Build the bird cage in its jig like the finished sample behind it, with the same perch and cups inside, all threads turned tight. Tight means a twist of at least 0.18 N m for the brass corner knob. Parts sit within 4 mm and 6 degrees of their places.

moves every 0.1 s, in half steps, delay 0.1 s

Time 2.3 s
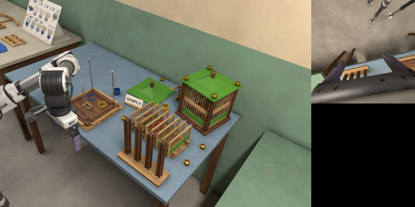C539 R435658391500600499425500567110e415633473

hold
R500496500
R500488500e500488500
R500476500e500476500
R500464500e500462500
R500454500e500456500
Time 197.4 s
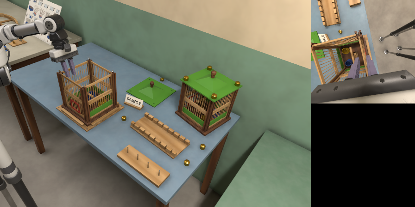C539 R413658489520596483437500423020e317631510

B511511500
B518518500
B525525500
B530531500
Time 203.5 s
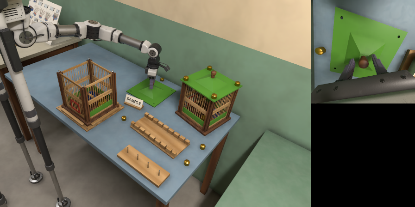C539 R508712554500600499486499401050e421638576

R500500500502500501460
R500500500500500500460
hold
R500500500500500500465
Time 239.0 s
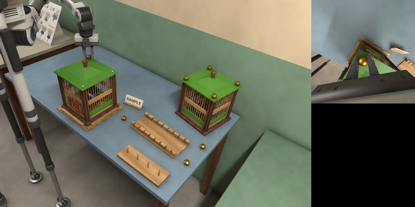C539 R422663540500600499599500489024e359599605

R500500500500618500500e508548512
R500500500500618500500
R502500501500618500500
R502500501500618500500
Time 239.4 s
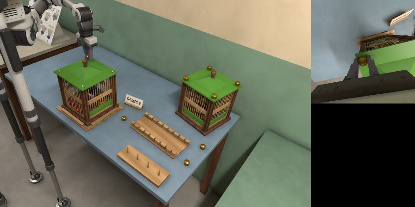C539 R422663540500600499561499420024e360607606

R502500501501618498500e509542503
R502500501501618498500
R500500500501618498500
R500500500500618500500e508538503
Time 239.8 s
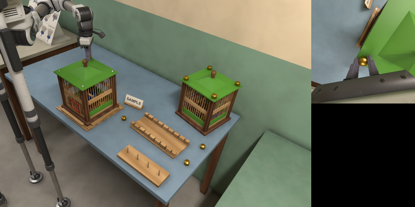C539 R422663540501600499484499401024e362615607

R500500500500618500500e504514500
R500500500502618501500e502498501
R500500500500618500500
R500500500500618500500e497498501
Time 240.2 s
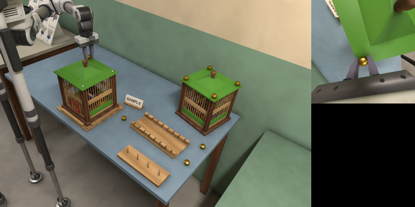C539 R422663540500600499418500443024e362618607

R500500500500618500500e498490499
R500500500501618498500
R500500500501618498500e505510498
R500500500500618500500e500494500
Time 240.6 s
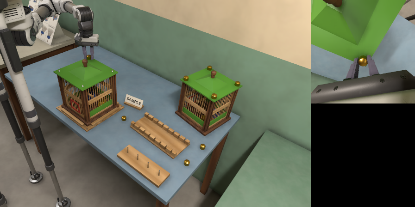C539 R422663540500600499402501520024e363618607

R500500500500618500500
R500500500500618500500e502506501
R500500500500618500500e501488498
R500500500501618498500
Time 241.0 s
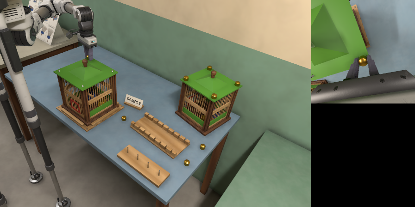C539 R422663540500600498447501585024e363617607

R500500500501618498500
R500500500502618501500e501498503
R500500500502612501510e500484500
R500500500502588501509
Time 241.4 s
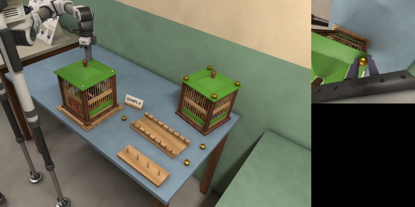C539 R422663540500600499525501597024e363617607

R500500500500558500500
R500500500500524500500
R500500500501492498500
R500500500500446500500
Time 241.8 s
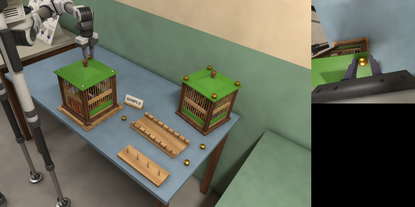C539 R422663540500600499556501583033e363618607

R500500500500408500500
R500500500500386500500
R500500500500382500500
R500500500500380500500
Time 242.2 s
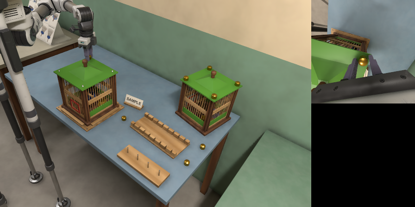C539 R422663540500600499497501600033e362612607

R499500502500380500500
R500500500498380499500
R500500500498380499500
R500500500498380499500
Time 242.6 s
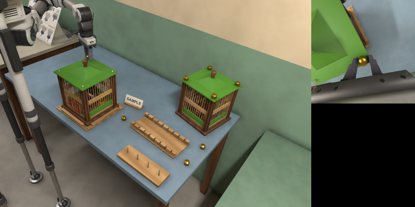C539 R422663540500600499425501566033e359604606

R500500500500382500500
R500500500500382500500
R500500500500382500500
R500500500498380499500e493482495
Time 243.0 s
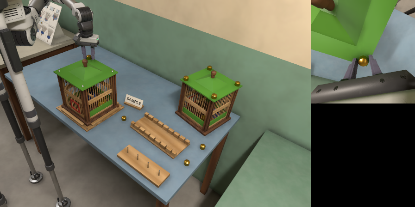C539 R422663540500600499400500490033e358595603

R500500500498380499500e497490497
R500500500498380499500e497502501
R500500500500380500500e500500500
R500500500500380500500e503512503
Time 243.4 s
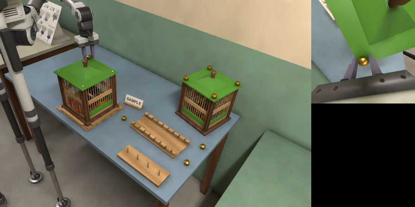C539 R422663540501600499439500420033e357594603

R500500500500382500500e504506501
R500500500500382500500e500496500
R500500500500380500500e502500501
R500500500500380500500
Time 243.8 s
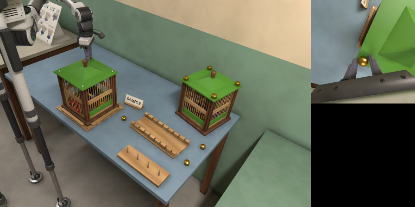C539 R422663540501600500516499401033e358594603

R500500500498380499500e502508501
R500500500500380500500e500500500
R500500500500380500500e503508503
R502500501500382500500e503496499
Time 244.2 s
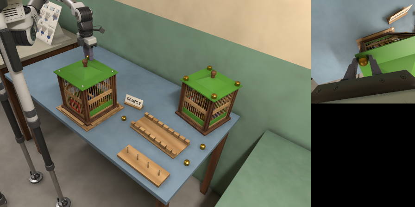C539 R422663540501600500584499445033e358594603

R500500500500382500481
R500502500500380500500e494462487
R500500500500388500500
R500500500500426500500
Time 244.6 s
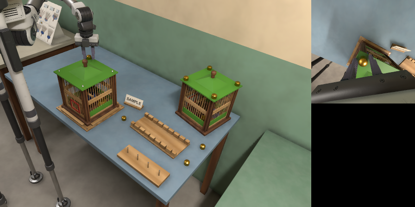C539 R422663540500600500597500524025e357588601

R500500500500468500500
hold
hold
hold
